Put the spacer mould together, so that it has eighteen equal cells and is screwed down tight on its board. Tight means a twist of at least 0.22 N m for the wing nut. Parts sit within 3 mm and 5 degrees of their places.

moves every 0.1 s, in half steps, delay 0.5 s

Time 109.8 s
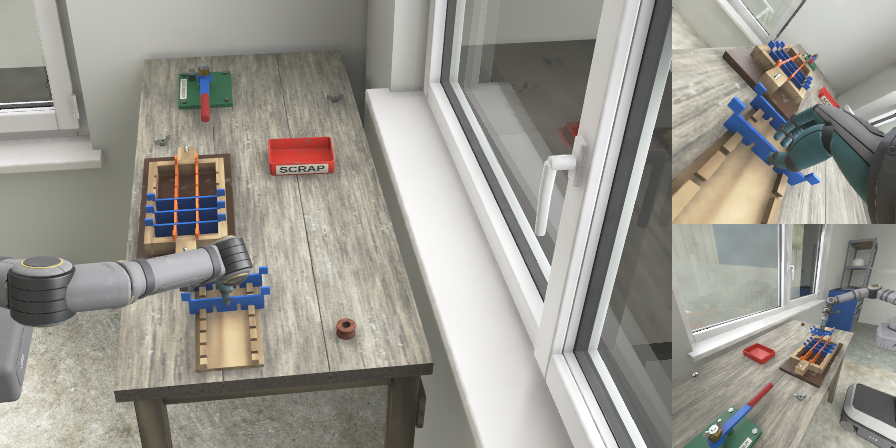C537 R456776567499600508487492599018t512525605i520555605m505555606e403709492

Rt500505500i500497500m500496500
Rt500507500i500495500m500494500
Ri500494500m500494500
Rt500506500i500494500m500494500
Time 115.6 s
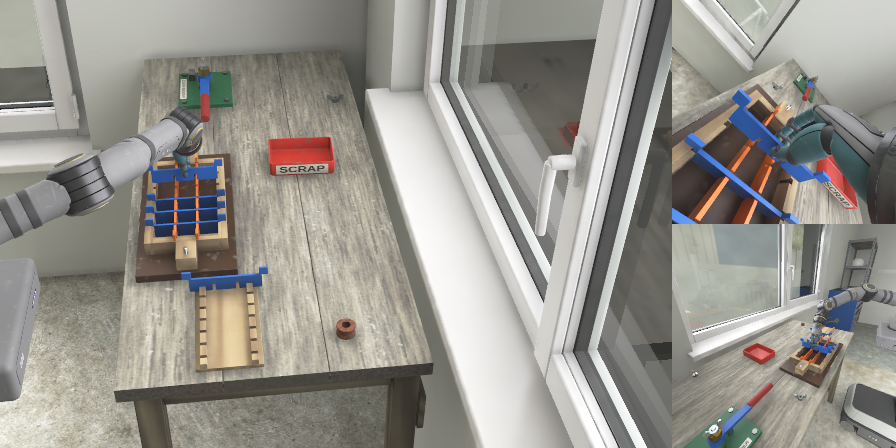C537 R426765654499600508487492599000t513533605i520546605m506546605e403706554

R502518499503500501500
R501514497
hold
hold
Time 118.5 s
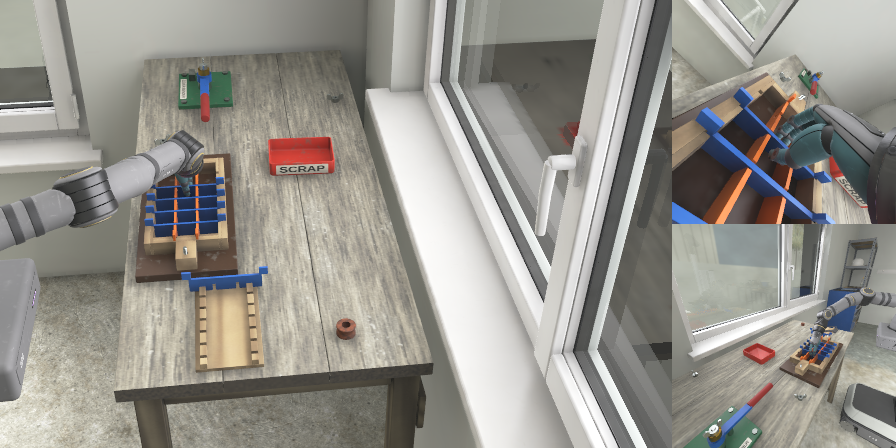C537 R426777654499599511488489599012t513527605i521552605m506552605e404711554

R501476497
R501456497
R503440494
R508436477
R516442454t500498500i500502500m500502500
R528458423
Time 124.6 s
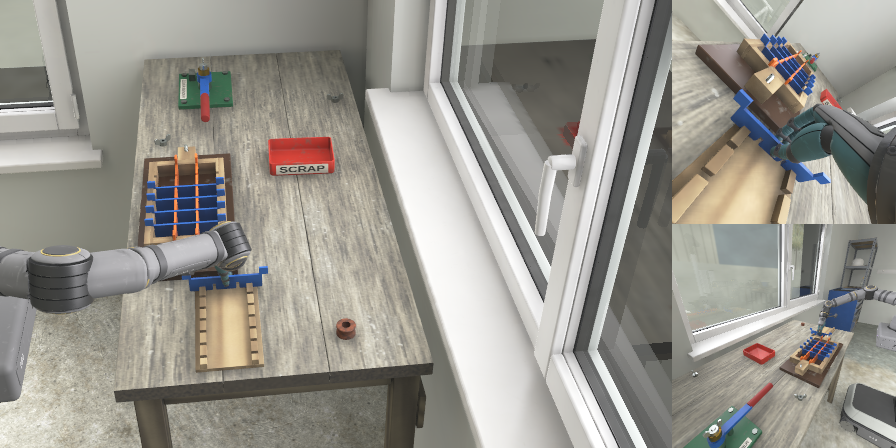C537 R454778582499600509487491599000t512534605i520546605m505546606e407710500

R499418498
R499416498
R500426500
R500444500
R500466500
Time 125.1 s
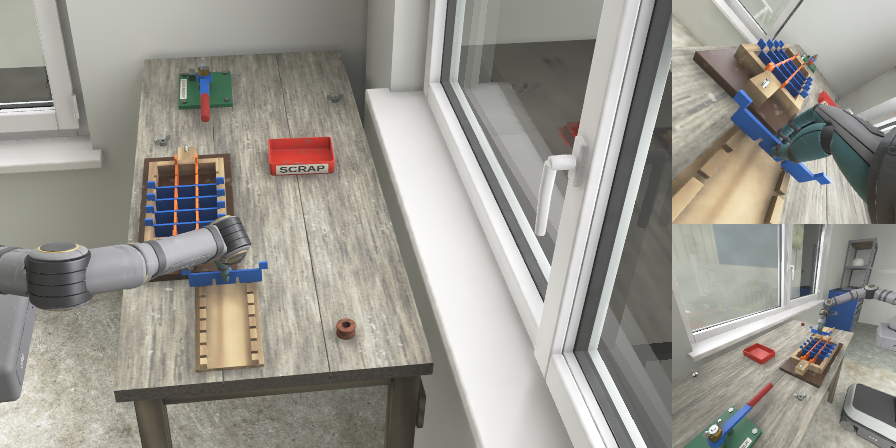C537 R454773582499600509487491599000t512534605i520547605m505546606e407707500

hold
hold
hold
hold
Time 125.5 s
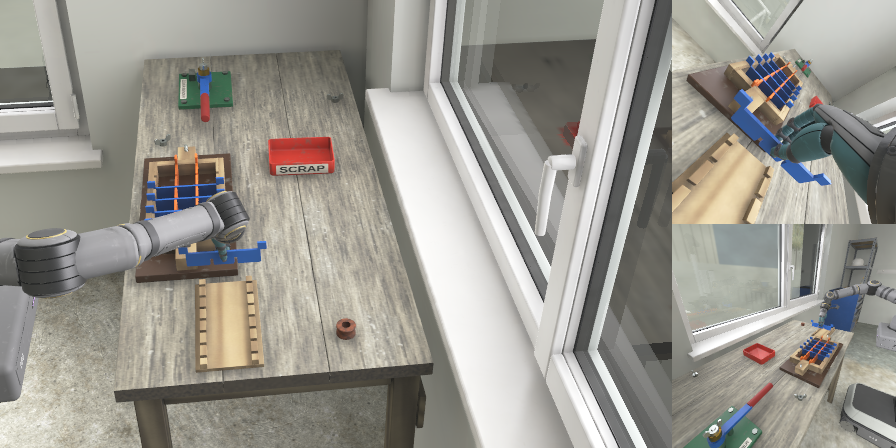C537 R454761582499600509487491599000t512534605i520547605m505546606e405701500

B500503500
B500510500
B500522500
B499534500
B499544500
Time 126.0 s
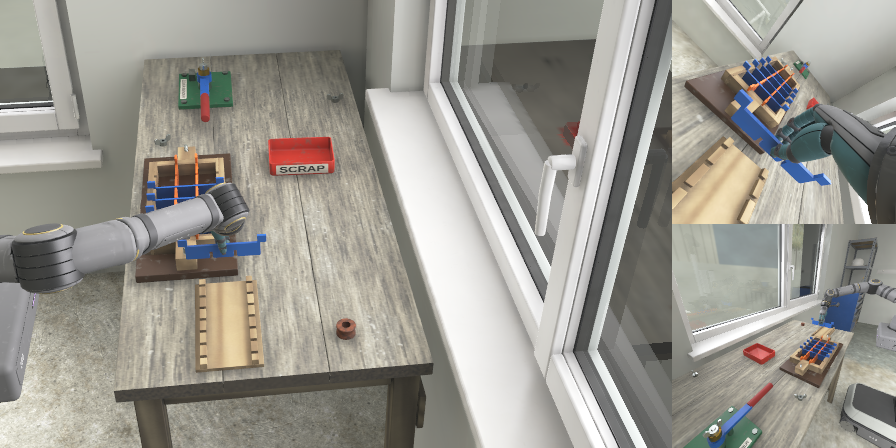C537 R454759582499600509487491599000t512534605i520547605m505546606e405700500

B499552500
B499559499
B499563499
B499566500
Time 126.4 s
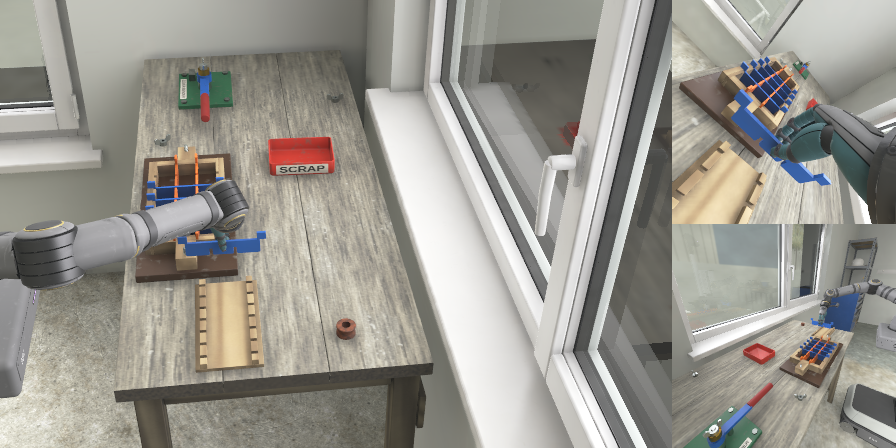C537 R453759587499600509487491599000t512534605i520547605m505546606e403700508

B499567500
B499565500
B499561499
B500555499
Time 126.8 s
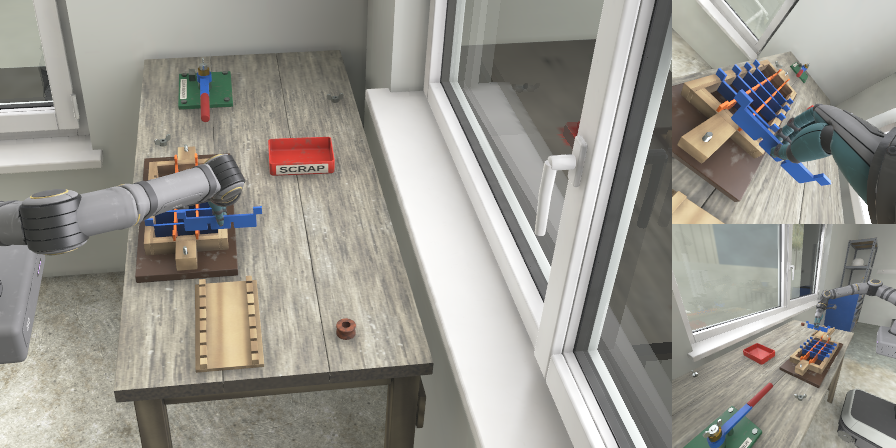C537 R449759610499600509487491599000t512534605i520547605m505546606e400700532

B500547500
B499538500
B499527500
B500516500
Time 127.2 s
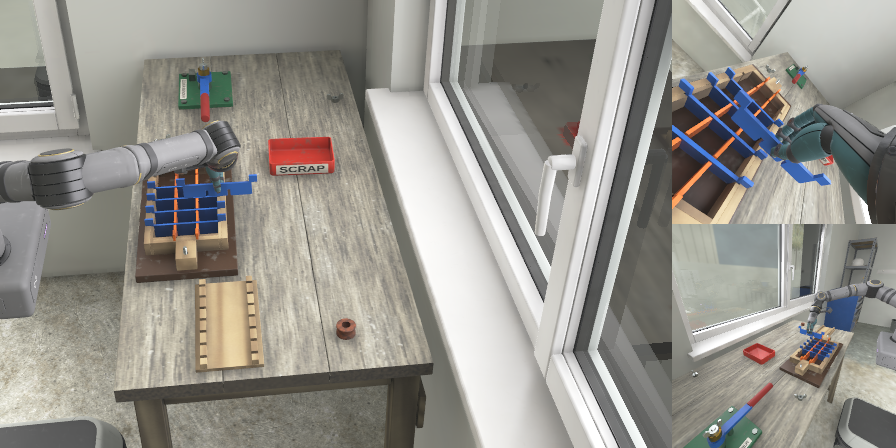C537 R445759639499600509487491599000t512534605i520547605m505546606e395700560

hold
hold
hold
hold
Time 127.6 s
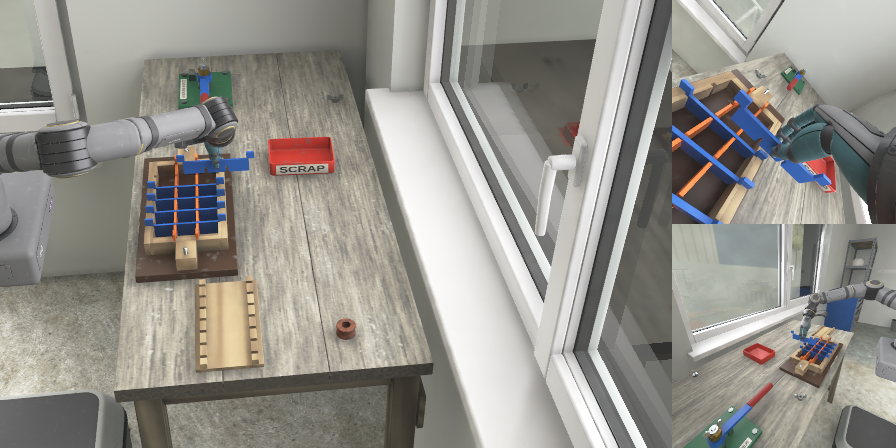C537 R442759657499600509487491599000t512534605i520547605m505546606e393700576

hold
hold
R486498503
R468498509500498500500
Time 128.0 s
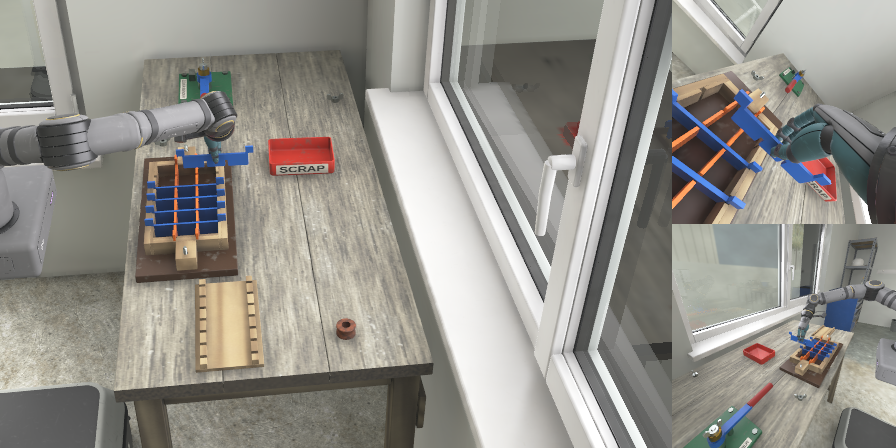C537 R442759659499600509487491599000t512534605i520547605m505546606e393700578

R441498517498498501500
R420502525498496501500t500516494m500492496
R418514526
R428526522498496501500
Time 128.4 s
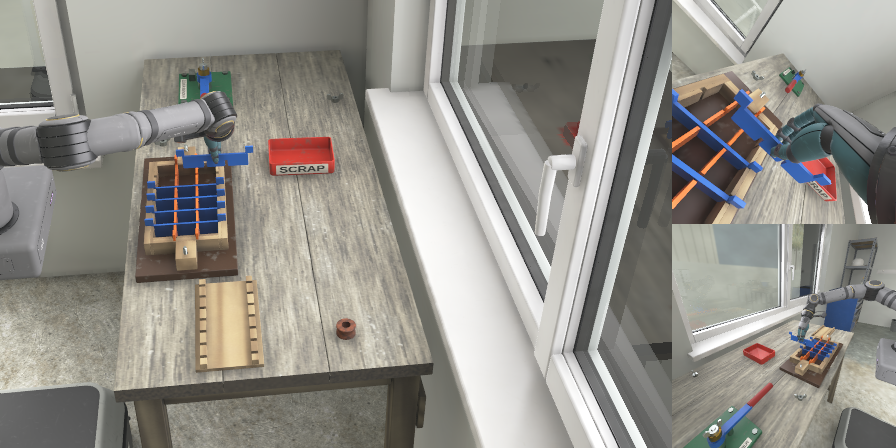C537 R442759660499600509487491599000t512534605i520547605m505546606e392700577

R453532515498498501500
R474530508
R490520503
hold
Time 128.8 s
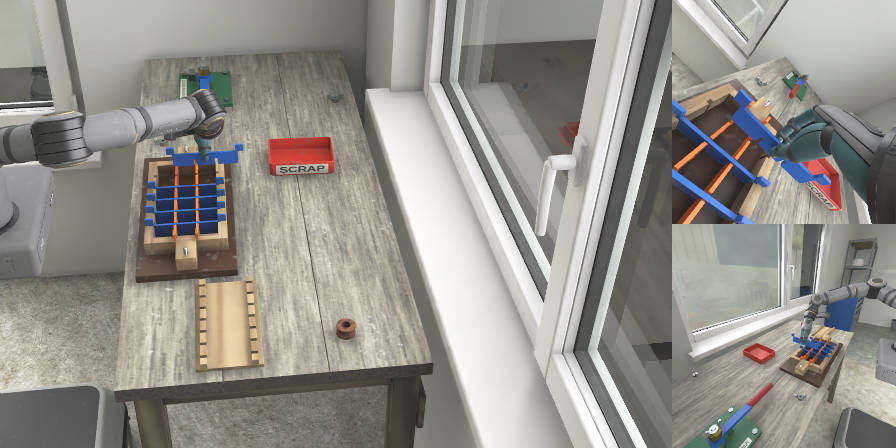C537 R433759662499600508486492599000t512534605i520546605m506546606e390696575

R500504500
hold
hold
hold
